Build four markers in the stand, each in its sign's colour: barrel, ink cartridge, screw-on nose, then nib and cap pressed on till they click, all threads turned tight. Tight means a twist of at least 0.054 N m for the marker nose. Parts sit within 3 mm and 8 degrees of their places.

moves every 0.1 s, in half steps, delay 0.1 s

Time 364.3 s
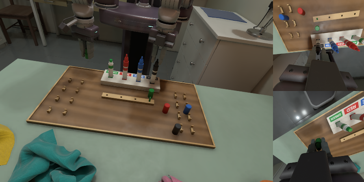C541 R456586393500600500593500463021e459467426 L529579385500600500407500536020e543465424

R561484493517472502500 L499480486500504500500
R577478491523466500500 L495502468500508500507
R574480490523468500500 L493534449500516500500
R562484492520472500500 L491560436500522500500
R545488495513480497500 L488572430500526500500
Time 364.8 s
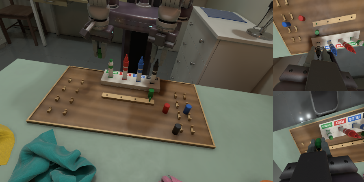C541 R472582391496599516599506487021e469468422 L528579378500600500410500543027e542467420

R527492499508488497500 L488574433498526501500
R511494501 L490566442497524502500
L493554452497520500500
R500498503500500500500 L495536468497512500500
L496520482497508500500
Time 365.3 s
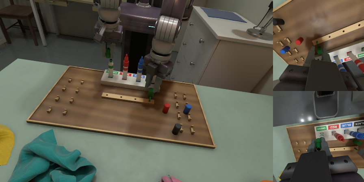C541 R479580390495597523600505498021e473470421 L526597361500600501421499562027e538485403

L498508491
hold
L501500502498500501500
hold
L500498503
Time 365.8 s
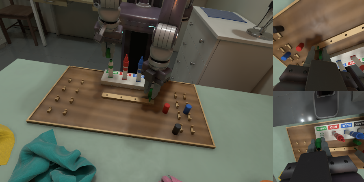C541 R479580390495597523600505498021e473470421 L525600358500600500424500564027e538488401

hold
hold
hold
R511504501 L501518502
R520508500 L501536502
R516516498 L501536502
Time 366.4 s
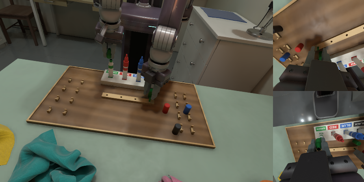C541 R480581390495597523600506498021e474470420 L525603359500600500424500564027e538489400

R507520499500500500500 L498526501
R500516500 L500514503
R500510500 L500502503500500500473
R500506500
R500504503
